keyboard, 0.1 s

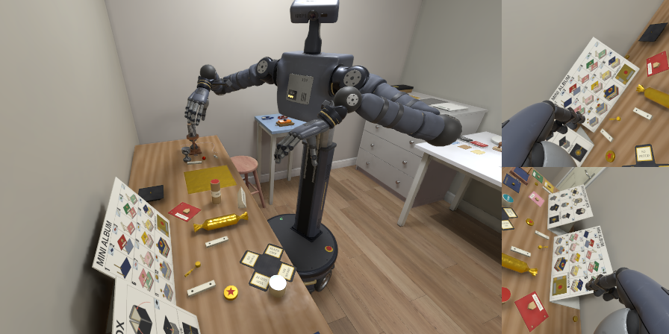R -224 351 1036, -20 97 -14, -9 -16 -98, 96, tips 15 -12 123, 21 106 124, 4 106 125, -13 107 122, -28 104 102. L 138 351 661, -14 97 -20, 99 16 5, 96, tips 15 12 123, 21 -106 124, 4 -106 125, -13 -107 122, -28 -104 102. Base. Camera 711, 0 49 87, 100 0 0

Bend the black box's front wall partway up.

B 18 0 3.4
